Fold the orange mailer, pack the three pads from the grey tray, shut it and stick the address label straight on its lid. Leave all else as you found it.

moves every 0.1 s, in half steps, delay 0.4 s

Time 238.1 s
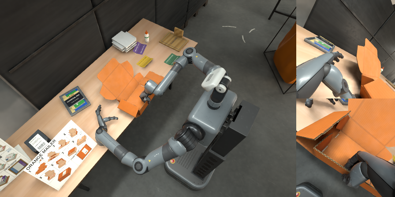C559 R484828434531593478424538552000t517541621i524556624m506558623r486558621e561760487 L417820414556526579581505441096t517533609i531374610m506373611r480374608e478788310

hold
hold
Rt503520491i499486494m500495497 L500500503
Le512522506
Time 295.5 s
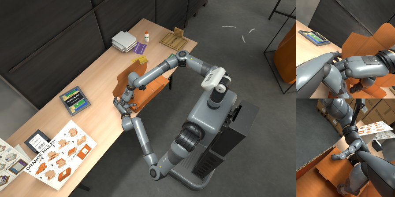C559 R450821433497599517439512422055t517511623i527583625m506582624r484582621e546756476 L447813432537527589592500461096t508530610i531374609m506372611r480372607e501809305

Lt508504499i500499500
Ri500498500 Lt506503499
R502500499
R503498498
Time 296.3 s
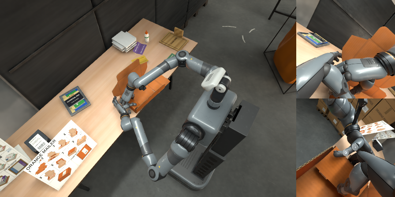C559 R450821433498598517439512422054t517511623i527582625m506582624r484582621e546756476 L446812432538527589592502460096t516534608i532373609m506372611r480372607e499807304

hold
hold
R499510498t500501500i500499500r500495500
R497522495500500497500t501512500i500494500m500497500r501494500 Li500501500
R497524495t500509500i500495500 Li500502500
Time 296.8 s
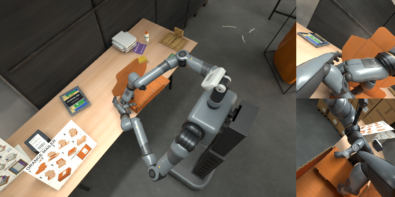C559 R451821433498598517439512422054t517511623i527581625m506582624r484582621e547756476 L446812432538527589592502460096t517534608i532373609m506372611r480372607e499807304

R497520495498500501500r500496500
R497514495496500505500t500505499i500497500m500496500r500495500
R499510496494500509500i500497500
R499508496492500510500t500504500i500496500m500496500r500496500 Li500500501
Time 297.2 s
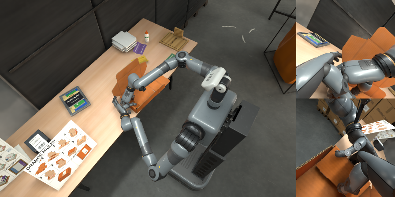C559 R450824432499598518439513422047t517516624i526578625m506581624r485578621e546757475 L446812432538527589592502460096t517534608i531373609m506372611r480372607e499807304

R498506497492498510500t500504500i500496500m500497500r500497500
R498506497492498510500t500506499i500496499m500497499r500497500 Li500500501
R498506497492500510500t501507499i500496500m500496500r500497500
R499506496494500509500t501508499i500496500m500496500r500497500
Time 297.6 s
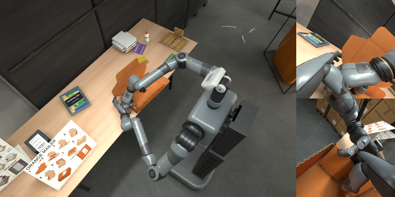C559 R449826431495599514439508422037t517521623i526574625m506576624r485572621e546759475 L446812432538527589592502460096t517534608i531374609m506372611r480372607e499807304

R499504496493500507500t501507499i500496500
R498502497t501508499i500495499m500496500r500497500
R499502498498500504500t501509498i500495499m500496499r500497500
Rt500510498i500495499m500495499r500496500
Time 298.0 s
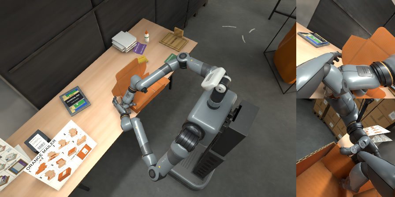C559 R449828430488599509439499421028t517526623i526569624m506572624r485569621e549762477 L446812432538527589592502460096t517534608i531373609m506372611r480372607e499807304

Rt500510497i500494498m500496499
R500498500t500511497i499493498r500498500 Li500502501
R499494498t501511497i499491498m500497500r500498500
R499490498t501512497
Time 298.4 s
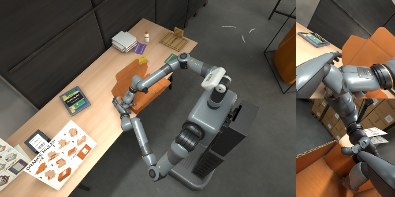C559 R448828430484599506439495421019t518531622i525566624m506568624r486565621e550764478 L446812432537527589592502461096t517534608i532372609m506372611r480372607e500807304

R500488500t501513496i499490497m500497499
R500488500t501515496i499488497m500496499r500498500
Rt501515495m500496499 Lt499500500
R500494497t502516495i499488497m500496499r500498500 Li500499500
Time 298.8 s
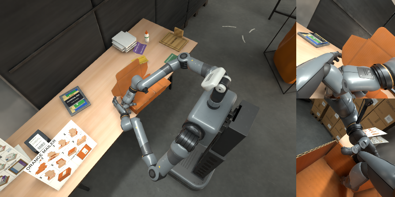C559 R448828430484599506439495421015t517533622i525565624m506564623r486562621e551764478 L446812432538527589592502461096t517534608i531373609m506372611r480372607e500807304

Rt503517494i499487496m500495499r500497500
Rt503518494i499487496
Rt503518493i499486496m500495499
Rt503518493i499486496m500495499r500498500
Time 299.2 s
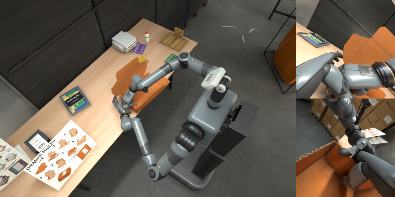C559 R448826430484599506439495421010t517535622i525563624m506562623r486561621e551763479 L446812432538527588592502460096t518535608i531374610m506372611r480372607e499807304

Rt503519492i499485494m500494498 Lt498499501
R500500500t503521491i499484494m500494498r500497500 L501502502501502502500
R500502500t504523490i499483493m500493497r500495498 L508502504501510502500
R500506500 L512504506500516500500t499499500
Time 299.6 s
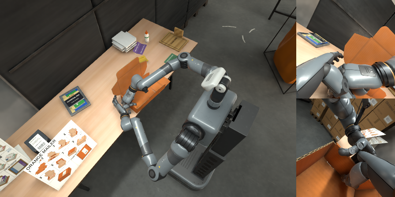C559 R448826430484599506439495421004t517539622i525560624m506559623r486559621e551763479 L446811432538527588592502460096t518535608i531373610m506372611r480372607e499807304

R500508500e493494497 L508508504500512500500t499499500
R502508499e497492500 L504512502i500501500
Re500500500 L501514502t500499500
L501516502
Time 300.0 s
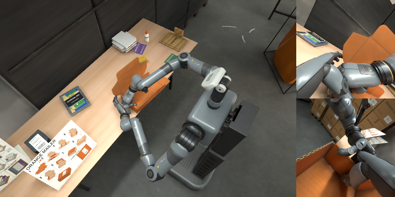C559 R448826430484599506439495421004t517538622i525559624m506558623r487557621e551763478 L448812432542527586590502456096t516534609i531373609m506372611r480372607e497804302

L501518502i500502501
L501520502t496499500
L503524500t494499500
L504526502t492499500
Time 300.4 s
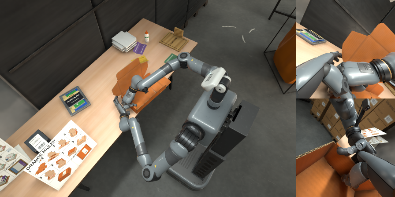C559 R448827430484599506439495421003t517538622i525559624m506558623r487556621e550763478 L448814433545527585588502452096t519534608i532372609m506372611r480372607e491799301

L504526502
L506526501i500499500
R499498496 L506526501t487499500
R500502497 L506526501t484499500
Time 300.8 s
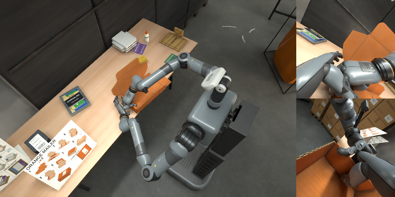C559 R448828430485599506439495421004t517538622i525559624m506558623r487556621e550763478 L448816433545527585588501452096t525534608i531374609m506372611r480372607e491798301

R499506498 L507526503t482499500
R499508498 Lt480499499
R499508498t504525489r500498500 Lt478498499
Lt477498498
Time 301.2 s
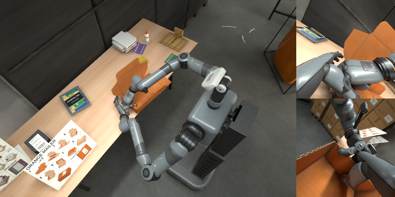C559 R448828430484599506439495421004t517538622i525559624m506557623r487556621e550763478 L448817433546527585588500452096t529535608i531373609m506372611r480372607e491798301

Lt477498498
hold
R499508498502498499500
Lt478499498
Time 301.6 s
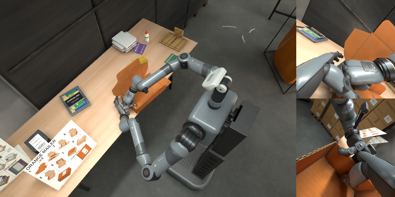C559 R448828430484599506439494421003t517538622i525559624m506557623r487556621e550764478 L448817433546527585588499453096t528535608i531373609m506372611r480372607e490798302

hold
L505522504
L507512503
L507498503
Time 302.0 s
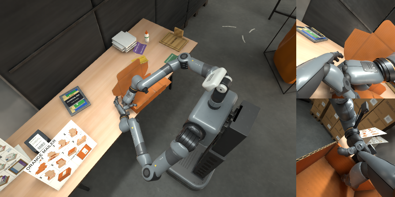C559 R448828430484599506439495421003t517538622i525559624m506557623r487556621e550764478 L448817432546527585588499453096t527534608i531373609m506372611r480372607e491798302

L507486503t480499498
L505478504t482499497
L504476502
L501474502
L501482502t497501498
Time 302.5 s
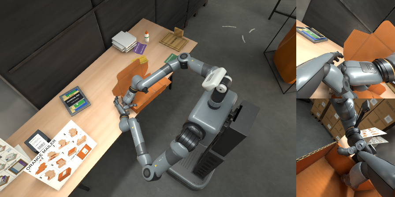C559 R448828430484599505439494421003t518538622i525559624m506557623r487556621e550764478 L448816433545528585588499453096t520534608i531373609m506372611r480372607e491799302

Lt502502499i500502501
Lt510502501
Lt512502501
L500494500t510501501i500502501
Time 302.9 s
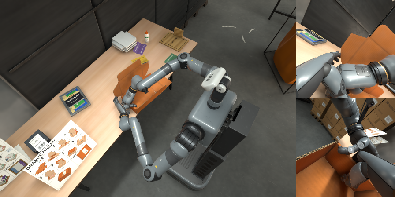C559 R448828430484599505439494421003t518538622i525559624m506557623r487555621e550764478 L448812433545528585588500453096t505533607i532372609m506372611r480372607e492800301

R500504500 L491492494
R500498500 L478488486500498503500i500502501
L466490475500496503500
L460490467
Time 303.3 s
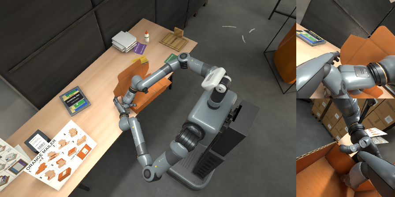C559 R448828430484599506439495421003t518538622i525558624m506557623r487555621e550764478 L448811432545527585588501453096t512534608i532372609m506372611r480372607e492799301

L457488467500496500500i500499500
L459488470500496500500
L468492476500496500500
R503500500 L480492482498498501500t500498501i500502501m500502501r500502501
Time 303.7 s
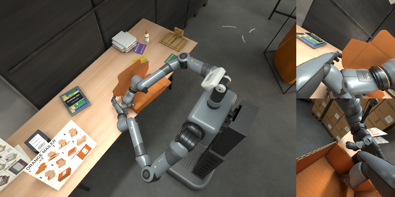C559 R448828429484599506439495421003t518538622i525559624m506557623r487555621e550763478 L445809431544527585589502454096t516535608i531374609m506372611r480372607e490796299

R511500495500496500500 L498490480493498507500t500498501m500501500
R518498487500492500500 L513482474488498514500t500498501i500502502m500502502r500503502
R521498485500490500500 L529476468483498517500t500497505i500503503m500503503r500504503
R521498485500488500500 L534472464478498520500t500495503i500502501m500501501r501505504e523480460
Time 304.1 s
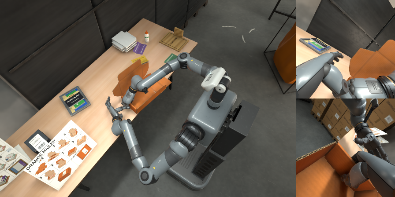C559 R448828430484599506439495421003t518538622i525559624m506557623r487555621e550763478 L436806423542527587590503456096t517535608i531373609m506372611r480372607e488790296

R521500485500488500500 L534472462477498523500t500499501i500502501m500502501r500501501
R520500486500490500500t503525489m500495499r500497499 L532472463479498522500t500496503i499505504m500505504r500504504
R520500486500490500500 L531474464479498522500i500503503r500504503
R516500489502492499500 L531474464477500523500t500493504i499505504m500506505r501505504
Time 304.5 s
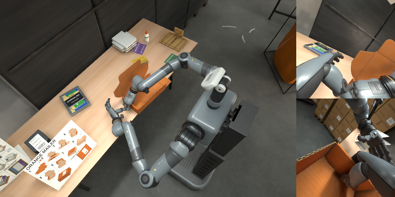C559 R451828428484599505443495418003t518538622i525559624m506557623r487555621e552764479 L437804418537538585590506457096t517532610i531376611m506374612r480375609e489785290

R510500493502494499500 L532474463476500522500t500492504i499505504m500505504r501506504
R503500498500498500500 L531476464478498520500t500495501i499505503m500505503r501505503
L524480471483500517500t500495502i499506503m500506503r501505503
L516486481488500511500t500503499m500503501
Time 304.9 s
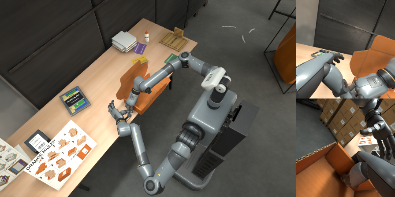C559 R455828425483599504449495414004t518538622i525559624m506557623r487555621e553764480 L443799410528555578590514458096t517528614i531379614m506378615r481379612e495782282

L509494491493500505500t500492503i499510504m500506502
Lt500499500i500501501m500501501
Lt500501499
Lt500499500i501496498
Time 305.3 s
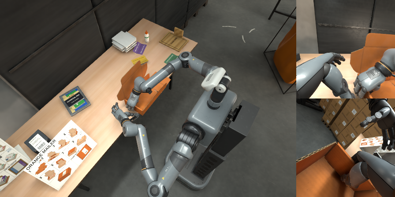C559 R457828423484599504452495412004t518538622i525558624m506557624r487555621e553764481 L449794401516572567587522456096t517520618i530386619m506385620r481386617e500776275

Rt502519492i499488496m500496498r500498499 Lt500501500i500499500
Rt500507498i500496499m500499499r500499500 Lt500499500
Rt500499500i500501500m500501500r500501500
Rt500499500i500501500m500501500r500501500
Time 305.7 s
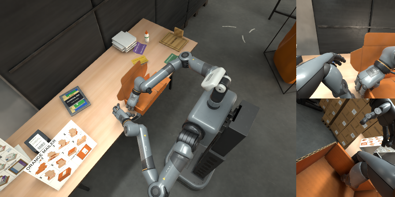C559 R457828424484599504452495412004t518538622i525558624m506557624r487555621e553764481 L450793399514575565587522456096t517518619i530390621m506388622r481388618e500774274

Rt500499500i500502500m500502500r500502500
Rt500498500i500502500m500503500r500503500
Rt500494500i501506500m500506500r499507500
Rt500486500i501512500m500511501r499512499
Rt500486500i501512500m500512500
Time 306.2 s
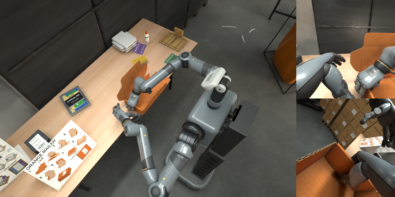C559 R457828424484599504452495412007t518535623i525560624m506558624r487556621e553764481 L450793399514575565587522456096t517518619i530389621m506388622r481388618e500774274

Ri501507500m500509500r499509500
Rt499496500r499507500
hold
hold
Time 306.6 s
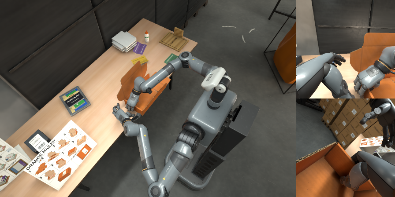C559 R457828424484599504452495412019t517529623i525566624m506565624r486563621e553764481 L450793399514575565587522456096t517518619i530389621m506388622r481388618e500774274

hold
R500496500
R500480500
R502460499
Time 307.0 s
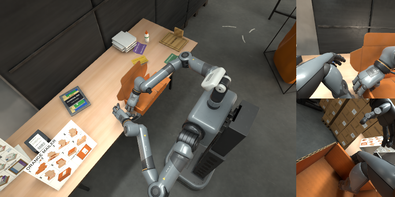C559 R457828424484599504452495412037t517520623i526573624m506573624r485573621e553764481 L450793399514575565587522456096t517518619i530389621m506388622r481388618e500774274

R503436498e501466509
R504418499e502456510 L503500500500502503500t500500501r500501500
R510410508496502498500e514456517 L504500502495512506500t500498501i500502501m500501500
R519414523490508497500t500499500i500501500m500501500r500501500e526464523 L506500505490522510500t500499500i500501500r500501501
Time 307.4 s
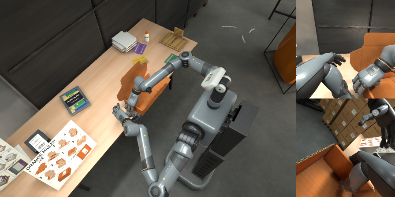C559 R457826424484599504452495412037t517520623i526573624m506574624r485574621e553763481 L450793400514574565587522456096t517518619i530389621m506388622r481388618e500774274

R536442548484514494500 L506498508488526514500t500499500
R551474569477520492500t500498500i500502500m500502500r500501500 L507498510489528515500t500501500m500499500
R559494581474524491500r500501500 L508498511488528514500t500497501i500502501m500501500
R559496581473524489500t500498500i500502500m500502500r500502500e586504535 L507498510488526514500t500500501i500500501m500501501r500501500
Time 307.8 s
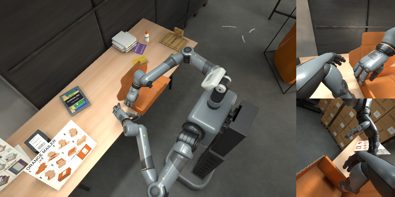C559 R458807424484599502451494413037t517520623i526574624m506574624r485574621e555755484 L451793400516577562583524450096t517517620i530390621m506388622r482389618e499772274

R558496579473524489500 L505498507488526514500t500498501i500499500m500501500
R557496578473524489500t500498500i500502500 L503500505488526514500t500494502i500503501m500502501
R559498578473524490500m500501500r500501500 L505500507488526514500t500499500i500501500m500501501
R561498580474524491500m500502500r500502500 L506500508488526514500r500501501
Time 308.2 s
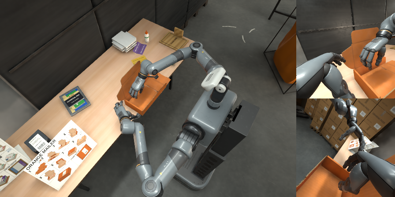C559 R469802439488599488437483424041t517518623i526575624m506576624r485575621e570754492 L453794401519584551568526432096t517516620i529391621m506389622r482389619e493755275

R559498581474524491500e577494505 L509500509486528515500t499500500i500501501m500499500
R559498578473524489500t500498500i500502500e569490501 L509500509486528515500t500501500i500500501m500501500
R559496578473524489500e567490497 L509502509488526514500t500498500i500501500
R558498579473524489500m500501500r500501500e560492495 L509502509488526514500t500501500m500502501r500501500
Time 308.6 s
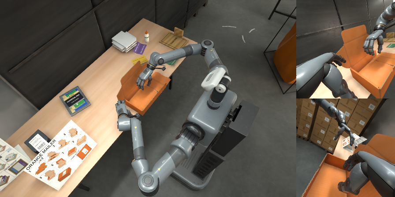C559 R482801455491595470424474441044t516516623i526577624m506577624r485577621e589755497 L454794402519590539550525417096t517513621i529392622m506390623r482390619e489746279

R557498578474522491500e551488493 L509500509488528514500m500501501
R554500574474522491500t500498500i500501500m500502500r500502500 L509502509488528514500t500501501i500498500m500501501
R545502564474524491500 L509502509488528514500
R532508553473524489500t500498500i500502500m500502500r500502500 L510502508488526514500r500501501
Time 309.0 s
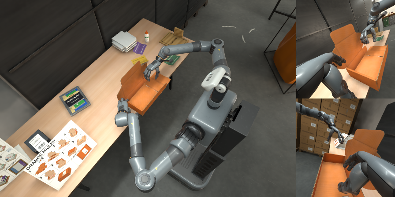C559 R494800470491589456414470459047t516515623i526579624m506578624r485579621e605753498 L455795404517595528532522408096t517514621i529392623m506391623r482391620e485751283

R521512544473524489500e521516495 L510502510488526514500t500499500
R512516535474524491500t500498500i500502500m500502500r500502500e515530494 L511504516488528514500t500499500
R507520527474522491500e515532494 L514506524488530511500
R502522523474522491500t501498500i500502500r500502500e511528495 L520508535490528510500i500501500m500501500
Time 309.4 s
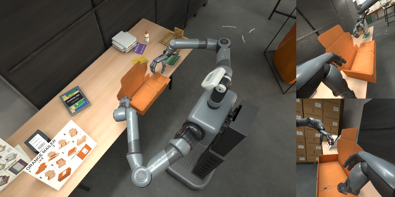C559 R506799486486578439406470484050t516513623i527580624m506580624r484580621e616751496 L457795405510598514507514401096t517514621i529394623m506392624r482392620e480756288

R497524519474524491500e507530495 L525514553493528507500t500497501
R494524516474524491500t500498500i500502500m500502500r500502500e508530494 L528518568496530505500t500500501
R492526513474524491500e510528493 L532522578500528503500
R489526512474524491500i500502500e507532493 L533524582501526502500
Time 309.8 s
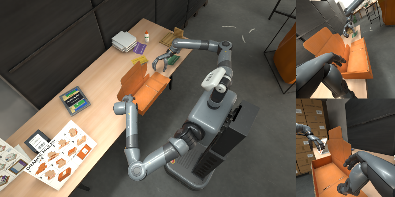C559 R508803493479566428403476506054t516512623i527582624m506582624r484582621e620756495 L460796409503600504484505401096t517513621i529393623m506392624r482393621e475760296

R489526512474524491500e509530491 L533526582500526500500
R490526510474524491500t500498500m500502500r500502500e506532491 L532532573500524500500i500500501
R490526510474524491500e508530490 L522548548501516502500
R489526508474524491500i500501500e506528491 L510562525503508500500
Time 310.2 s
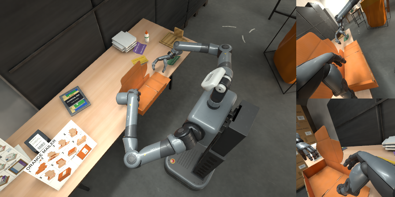C559 R506808496470553421405486527057t517510623i527584624m506584624r484584621e621762494 L466800424500600501463501407096t517513622i529394623m506393624r482393621e469767312

R481530508477524492500e499532491 L503570508
R472530509481520494500e491534491 L500570500
R470528509488512496500e478530496 L499568498
R472520509e476520500 L500566500
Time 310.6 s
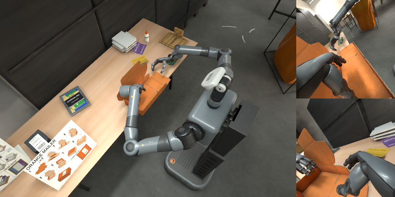C559 R504812499460541418410498543060t517509623i527585624m506585624r484585621e622769492 L471807437500600501450501413096t517513622i529394623m506393624r482393621e467772329

R483510504e484510501 L500552500
Re496504501 L500540497
R502500499 L500528497
L502524499
